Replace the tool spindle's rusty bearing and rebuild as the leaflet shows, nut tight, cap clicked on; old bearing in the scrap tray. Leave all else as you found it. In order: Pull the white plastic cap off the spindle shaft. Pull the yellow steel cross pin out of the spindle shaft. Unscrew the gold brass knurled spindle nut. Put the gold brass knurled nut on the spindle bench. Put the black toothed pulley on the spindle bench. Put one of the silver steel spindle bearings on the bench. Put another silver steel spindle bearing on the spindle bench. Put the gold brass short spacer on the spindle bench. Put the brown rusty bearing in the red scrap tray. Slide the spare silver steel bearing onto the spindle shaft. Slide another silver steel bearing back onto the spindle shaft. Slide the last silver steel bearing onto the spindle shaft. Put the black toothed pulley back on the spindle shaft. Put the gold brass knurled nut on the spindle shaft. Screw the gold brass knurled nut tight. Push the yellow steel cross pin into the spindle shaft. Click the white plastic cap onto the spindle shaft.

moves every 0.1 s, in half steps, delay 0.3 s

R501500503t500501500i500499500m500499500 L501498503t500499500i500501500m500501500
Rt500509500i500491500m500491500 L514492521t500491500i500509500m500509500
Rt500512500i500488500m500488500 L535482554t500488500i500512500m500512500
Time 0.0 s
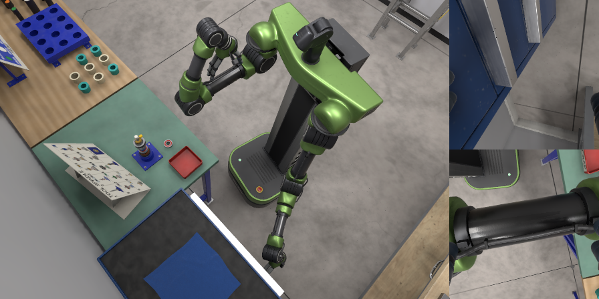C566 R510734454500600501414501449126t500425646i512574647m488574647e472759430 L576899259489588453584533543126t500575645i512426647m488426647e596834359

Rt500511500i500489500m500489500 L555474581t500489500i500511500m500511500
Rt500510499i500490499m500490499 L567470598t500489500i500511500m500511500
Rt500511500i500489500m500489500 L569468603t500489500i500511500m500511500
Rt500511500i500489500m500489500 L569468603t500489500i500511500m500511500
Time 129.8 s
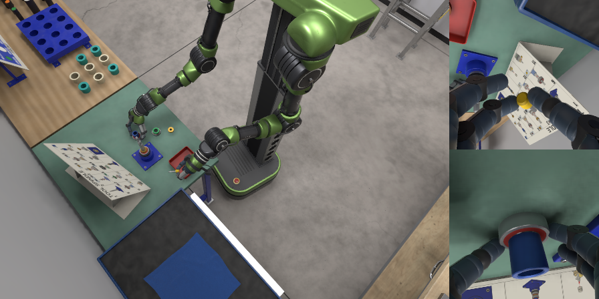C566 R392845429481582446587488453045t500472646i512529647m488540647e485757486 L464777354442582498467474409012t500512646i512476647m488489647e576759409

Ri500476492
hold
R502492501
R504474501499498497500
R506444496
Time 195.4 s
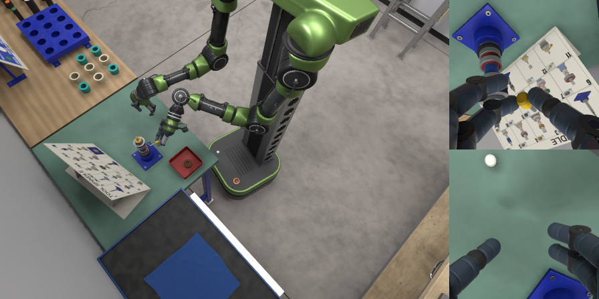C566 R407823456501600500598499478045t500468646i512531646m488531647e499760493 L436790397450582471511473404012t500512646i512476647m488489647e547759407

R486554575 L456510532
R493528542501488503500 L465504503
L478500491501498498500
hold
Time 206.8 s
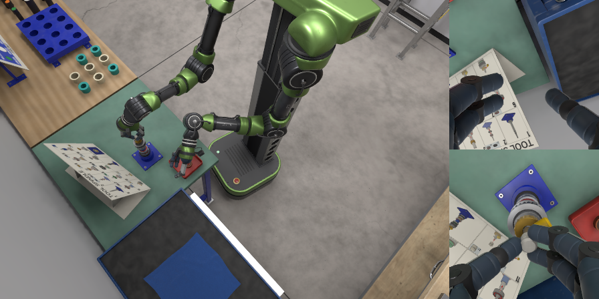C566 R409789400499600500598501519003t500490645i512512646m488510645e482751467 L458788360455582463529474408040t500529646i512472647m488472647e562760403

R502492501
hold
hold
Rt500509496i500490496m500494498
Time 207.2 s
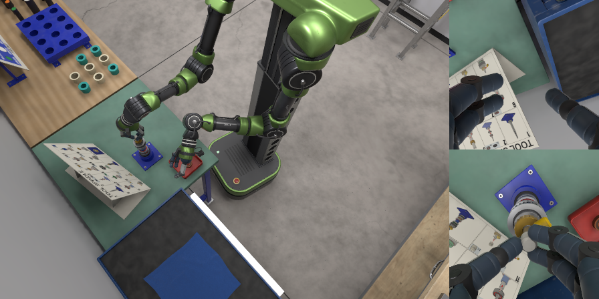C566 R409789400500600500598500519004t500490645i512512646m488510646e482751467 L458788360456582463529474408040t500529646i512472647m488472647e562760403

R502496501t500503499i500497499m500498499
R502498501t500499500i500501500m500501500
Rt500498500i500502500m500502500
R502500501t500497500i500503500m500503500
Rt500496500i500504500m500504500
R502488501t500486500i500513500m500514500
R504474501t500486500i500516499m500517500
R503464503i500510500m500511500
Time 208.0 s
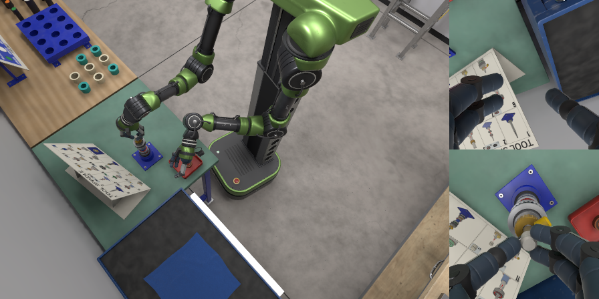C566 R409789400500600500598500519008t500488645i512514647m488512646e482751467 L458788360456582463529474408040t500529646i512472647m488472647e563760403

R503460509i500503500m500504500
R502466526i500498500
R501472549
R499478580
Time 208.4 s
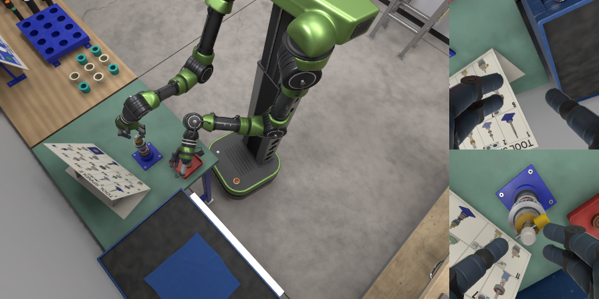C566 R409787400500600500598501519033t500476645i512526646m488525646e481751467 L458788360456582463529474408040t500529646i512472647m488472647e563760403

R498480602i500499500
R498482621
R498484628
R497484630
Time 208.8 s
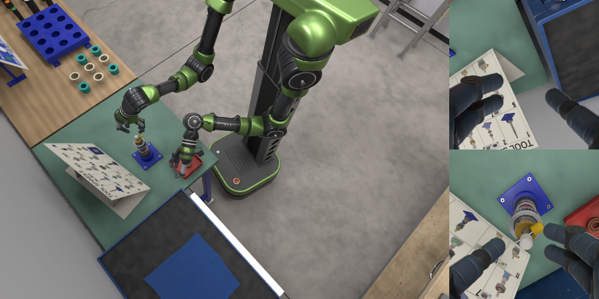C566 R409781406500600500598501519036t500473645i512527646m488526646e482752470 L458788360456582463529474408040t500529646i512472647m488472647e563760403

R497486623
R500488589
hold
hold
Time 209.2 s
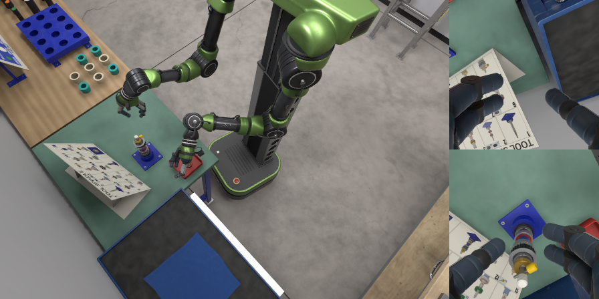C566 R408778426500600499598500519036t500473645i512526646m488526646e487756480 L458788360456582463529474408040t500529646i512472647m488472647e563760403

hold
hold
hold
hold
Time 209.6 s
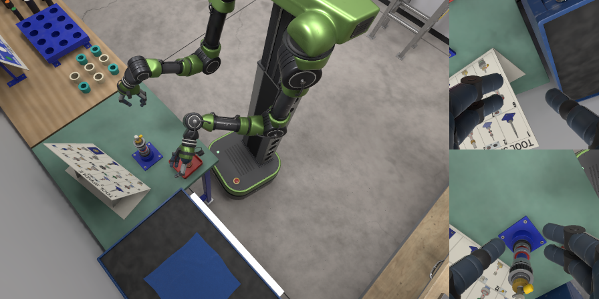C566 R408777437500600499598500519036t500473645i512526646m488526646e490758485 L458788360456582463529474408040t500529646i512472647m488472647e563760403

hold
hold
hold
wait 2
R501500503
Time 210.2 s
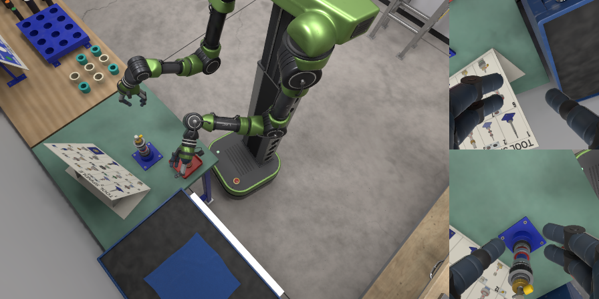C566 R408777437500600500598500519036t500473645i512526646m488526646e490758485 L458788360456582463529474408040t500529646i512472647m488472647e563760403

hold
hold
hold
hold
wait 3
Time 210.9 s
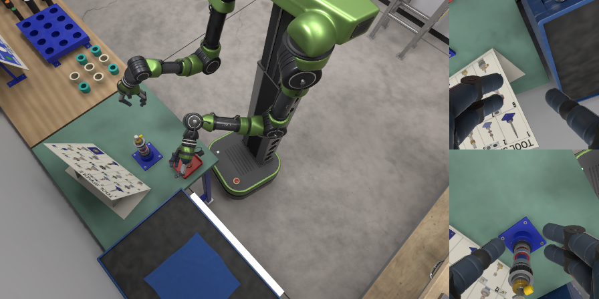C566 R408777438500600500598500519036t500473645i512526646m488526646e490758485 L458788360456582463529474408040t500529646i512472647m488472647e563760403

done
